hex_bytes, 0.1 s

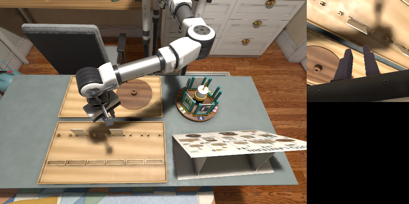R -161 551 254, 0 100 1, -75 0 -67, 21. Base. Camera 1509, 2 86 51, 100 -2 0

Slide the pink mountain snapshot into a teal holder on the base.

7498DB80380482167DC7A800800800
